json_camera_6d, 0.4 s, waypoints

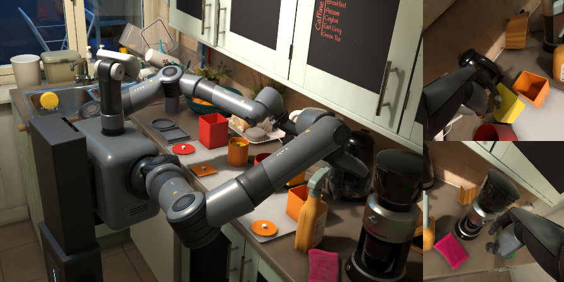R 329 133 1119, -4 89 45, 100 1 5, 8, tips 17 29 123, 25 63 125, 6 44 75, -13 41 66. L 278 50 1529, -4 89 45, -99 2 -13, 1, tips 15 -33 123, 24 -57 125, 6 -45 64, -14 -43 57. Base. Camera 1826, 4 -89 -45
{"right": {"position": [0.329, 0.133, 1.119], "rotation": [-0.041, -0.455, 0.890, 0.999, 0.013, 0.053], "gripper": 0.008, "thumb": [0.017, 0.029, 0.123], "index": [0.025, 0.063, 0.125], "middle": [0.006, 0.044, 0.075], "ring": [-0.013, 0.041, 0.066]}, "left": {"position": [0.278, 0.050, 1.529], "rotation": [0.125, 0.449, -0.885, -0.991, 0.020, -0.130], "gripper": 0.001, "thumb": [0.015, -0.033, 0.123], "index": [0.024, -0.057, 0.125], "middle": [0.006, -0.045, 0.064], "ring": [-0.014, -0.043, 0.057]}, "base": [0.000, 0.000, 0.000]}

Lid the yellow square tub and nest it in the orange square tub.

{"right": {"position": [0.330, 0.133, 1.118], "rotation": [-0.048, -0.451, 0.891, 0.998, 0.005, 0.057], "gripper": 0.008, "thumb": [0.017, 0.029, 0.123], "index": [0.025, 0.062, 0.124], "middle": [0.006, 0.044, 0.074], "ring": [-0.013, 0.041, 0.065]}, "left": {"position": [0.299, 0.048, 1.481], "rotation": [0.124, 0.451, -0.884, -0.991, 0.019, -0.130], "gripper": 0.000, "thumb": [0.018, -0.045, 0.119], "index": [0.023, -0.046, 0.120], "middle": [0.006, -0.045, 0.063], "ring": [-0.013, -0.043, 0.057]}, "base": [0.000, 0.000, 0.000]}
